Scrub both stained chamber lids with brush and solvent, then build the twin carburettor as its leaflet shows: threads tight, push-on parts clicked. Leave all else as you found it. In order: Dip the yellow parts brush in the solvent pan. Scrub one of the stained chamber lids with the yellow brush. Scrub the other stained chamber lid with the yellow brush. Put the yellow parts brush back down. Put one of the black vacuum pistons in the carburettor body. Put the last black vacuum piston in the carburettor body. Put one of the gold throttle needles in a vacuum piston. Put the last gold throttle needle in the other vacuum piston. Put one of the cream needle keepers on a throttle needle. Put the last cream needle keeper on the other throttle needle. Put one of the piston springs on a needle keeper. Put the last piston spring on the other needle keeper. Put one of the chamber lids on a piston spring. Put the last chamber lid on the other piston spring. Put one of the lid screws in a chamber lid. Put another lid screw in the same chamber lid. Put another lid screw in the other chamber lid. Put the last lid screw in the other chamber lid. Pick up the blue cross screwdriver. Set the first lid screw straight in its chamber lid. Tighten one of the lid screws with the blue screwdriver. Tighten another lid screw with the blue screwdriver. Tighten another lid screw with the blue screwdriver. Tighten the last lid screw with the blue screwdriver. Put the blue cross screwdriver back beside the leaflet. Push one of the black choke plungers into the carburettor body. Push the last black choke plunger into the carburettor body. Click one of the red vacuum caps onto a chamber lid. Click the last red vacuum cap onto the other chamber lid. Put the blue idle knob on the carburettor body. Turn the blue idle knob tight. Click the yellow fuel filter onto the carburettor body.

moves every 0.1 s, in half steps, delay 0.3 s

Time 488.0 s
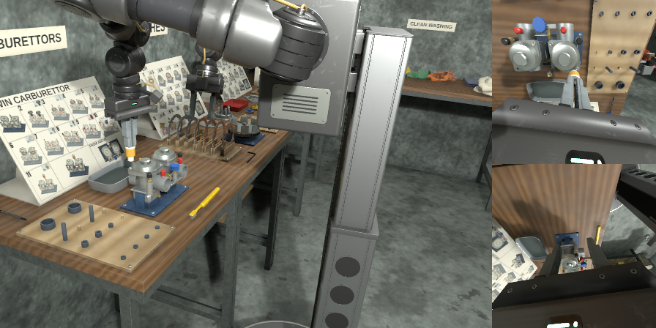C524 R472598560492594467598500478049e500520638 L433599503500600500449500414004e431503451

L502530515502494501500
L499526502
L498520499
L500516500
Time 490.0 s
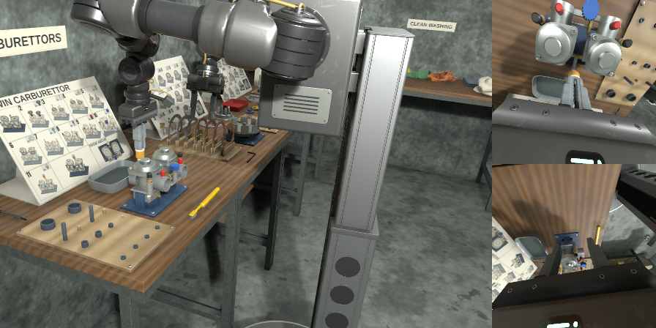C524 R472598560492594467598500478049e500520638 L434609515500600500464500407004e432513461

hold
hold
hold
L500494500500500500535
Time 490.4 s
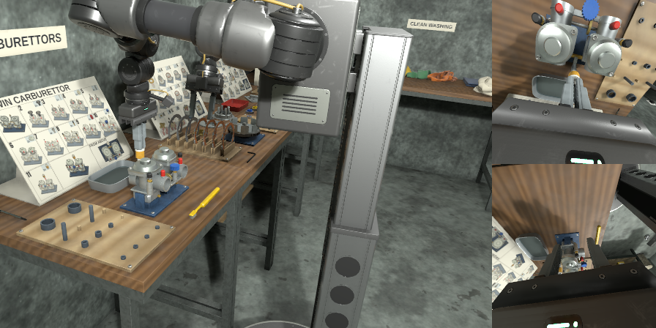C524 R472598560492594467598500478049e500520638 L434609515500600500464500407004e432513460

hold
hold
hold
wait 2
L503498497e501492498
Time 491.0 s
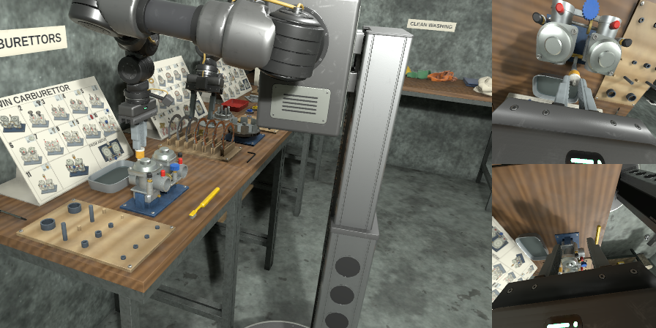C524 R472598560492594467598500478049e500520638 L434608516500600500464500407031e432512460

L522486490502500507500e500480492
L547472482506500516500
L572458473510500524500
L587448467511500526500
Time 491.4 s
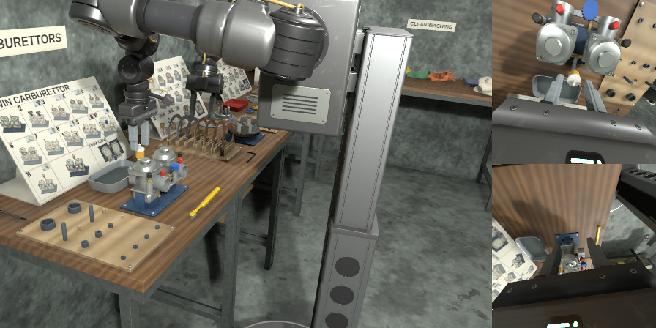C524 R472598560492594467598500478049e500520638 L435607515500600500464500407039e432510460

L591444466511500526500e530420534
L589446466509500526500e550406565
L575454470506500523500e556422573
L556468479504500516500e556440566
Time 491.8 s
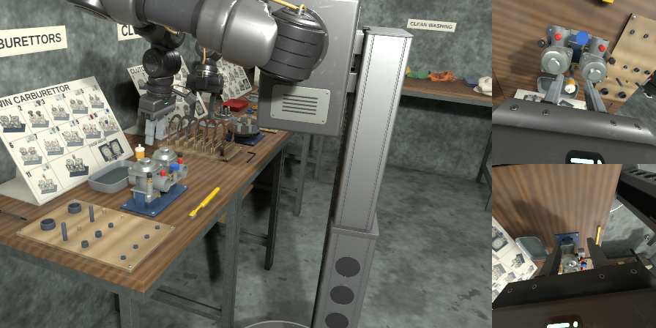C524 R472598560492594467598500478049e500520638 L450598509483598507464501407039e435499461

L529484488502500509500e538460542
hold
hold
hold
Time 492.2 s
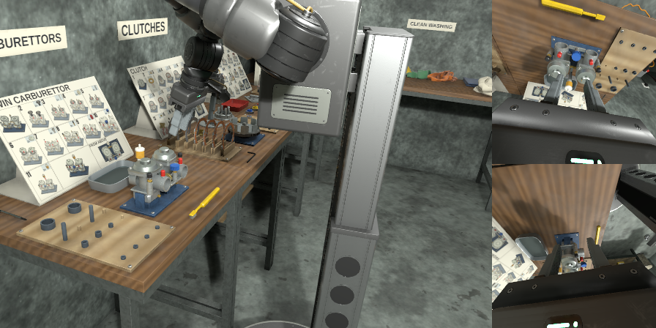C524 R472598560492594467598500478049e500520638 L464589504468594513464500407039e445485473

L502500501
hold
hold
hold
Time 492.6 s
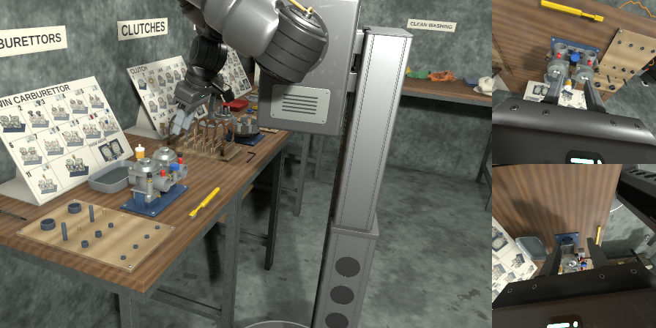C524 R472598560492594467598500478049e500520638 L464589503468594512464500407039e446485474

hold
hold
hold
hold
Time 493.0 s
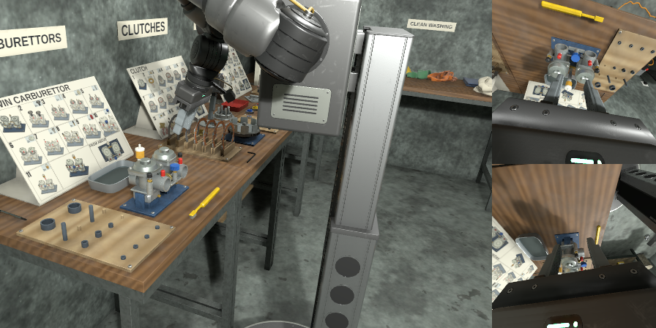C524 R472598560492594467598500478049e500520638 L465589504468594512464500407039e446485474

hold
hold
hold
hold
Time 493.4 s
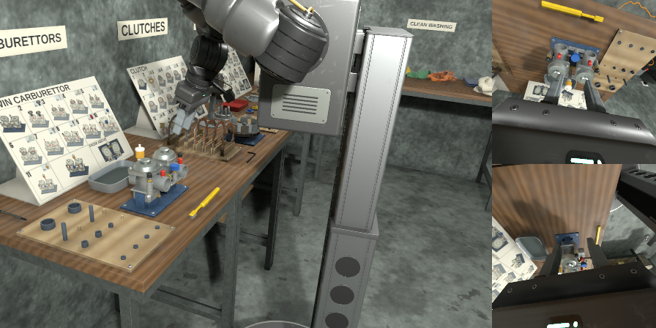C524 R472598560492594467598500478049e500520638 L464589504468594512464500407039e446485474

hold
hold
hold
hold
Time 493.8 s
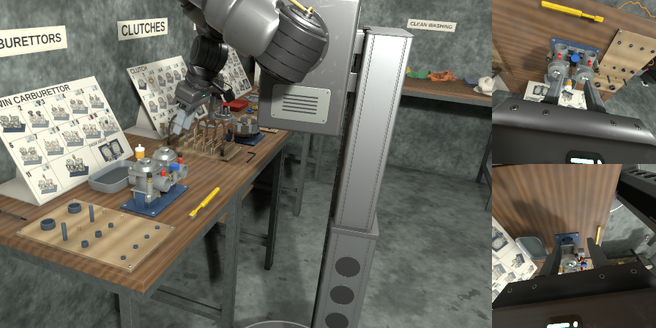C524 R472598560492594467598500478049e500520638 L464589504468594512464500407039e446485474

done
